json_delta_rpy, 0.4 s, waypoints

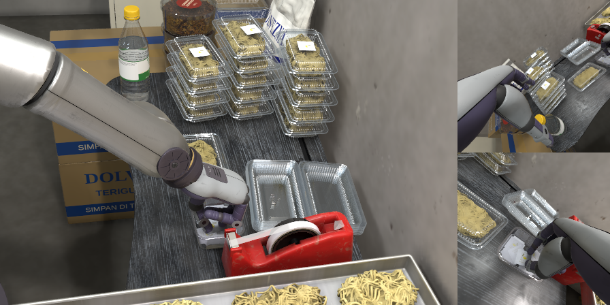R 707 -184 28, -1 -1 -100, 100 6 -1, 0, tips 17 36 136, 24 63 137, 5 33 86, -11 29 75. L 587 207 299, 0 0 -100, -99 13 0, 106, tips 17 12 136, 28 -115 137, 5 -116 138, -18 -116 134. Camera 563 -838 733, 18 75 -63, 98 -18 6

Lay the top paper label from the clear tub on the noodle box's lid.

{"right": {"position": {"x": 0.5, "y": 2.0, "z": 20.9}, "thumb": {"thumb_x": 0.4, "thumb_y": 2.2, "thumb_z": -0.5}, "index": {"index_x": -0.5, "index_y": -0.9, "index_z": -0.2}, "middle": {"middle_x": 0.0, "middle_y": -0.1, "middle_z": -0.2}, "ring": {"ring_x": 0.2, "ring_y": 0.0, "ring_z": -0.2}}, "left": {"position": {"x": 0.1, "y": 0.1, "z": 0.1}}}
